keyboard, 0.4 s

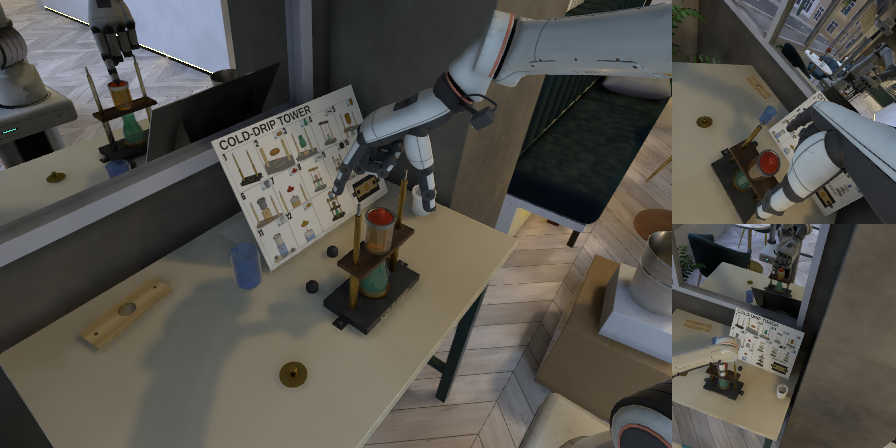R 89 436 613, -3 100 -1, -97 -3 24, 99, tips 22 -15 175, 23 148 176, 9 62 106, -14 57 93, -30 56 85. Base. Camera 689, 1 64 77, 100 -2 0

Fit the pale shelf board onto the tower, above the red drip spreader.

> a5 r9 w2 x8 thumb 0 8 2 index 0 -10 2
